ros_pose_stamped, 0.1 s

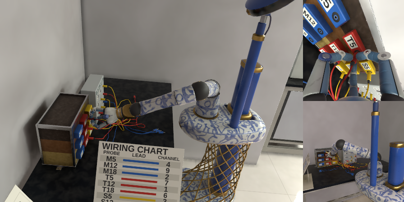R 756 154 180, 92 -18 -34, 0 -88 48, 12, tips 0 -10 133, 13 8 133, -14 8 133. Base. Camera 678 1334 990, -17 -85 -50, -99 15 7
pose: {position: {x: 0.7556, y: 0.1540, z: 0.1804}, orientation: {x: 0.806, y: 0.139, z: 0.538, w: 0.204}}
gripper: {position: 0.0118}
thumb: {thumb_x: 0.0000, thumb_y: -0.0103, thumb_z: 0.1326}
index: {index_x: 0.0133, index_y: 0.0077, index_z: 0.1329}
middle: {middle_x: -0.0139, middle_y: 0.0081, middle_z: 0.1328}
base: {forward: 0.0000, left: 0.0000, turn_left: 0.000}

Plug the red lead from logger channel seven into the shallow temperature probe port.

pose: {position: {x: 0.7566, y: 0.1540, z: 0.1802}, orientation: {x: 0.806, y: 0.139, z: 0.538, w: 0.204}}
gripper: {position: 0.0000}
thumb: {thumb_x: 0.0000, thumb_y: -0.0003, thumb_z: 0.1246}
index: {index_x: -0.0047, index_y: -0.0023, index_z: 0.1189}
middle: {middle_x: 0.0031, middle_y: -0.0019, middle_z: 0.1198}
